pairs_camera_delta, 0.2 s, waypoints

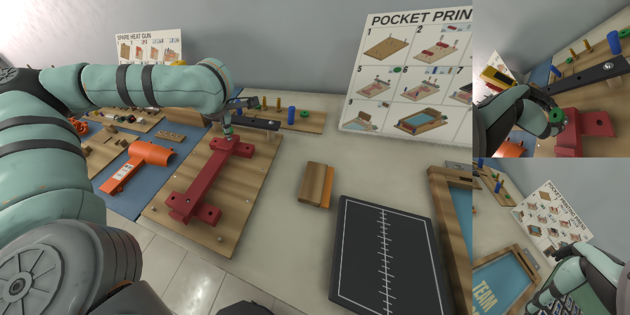R 481 -2 130, 16 67 72, 26 -74 63, 81, tips 13 -10 103, 18 89 104, 3 90 105. L -25 -77 503, 17 66 73, 18 71 -68, 22, tips 12 -22 104, 20 -57 105, 5 -56 105. Base. Head 36 35. Camera 1252, -15 -67 -72

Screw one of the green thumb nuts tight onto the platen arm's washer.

R: position x=+1 y=+0 z=+1 rotation rx=+0.0 ry=+0.0 rz=+0.1 thumb thumb_x=+0 thumb_y=+0 thumb_z=+0 index index_x=+0 index_y=+0 index_z=+0 middle middle_x=+0 middle_y=+0 middle_z=+0 | L: position x=+1 y=+6 z=+5 rotation rx=-0.4 ry=+0.0 rz=+0.2 grip=-14 thumb thumb_x=+2 thumb_y=-13 thumb_z=-3 index index_x=-1 index_y=+7 index_z=-1 middle middle_x=+0 middle_y=+7 middle_z=-2 | base forward=+0 left=+0 turn_left=+0.0
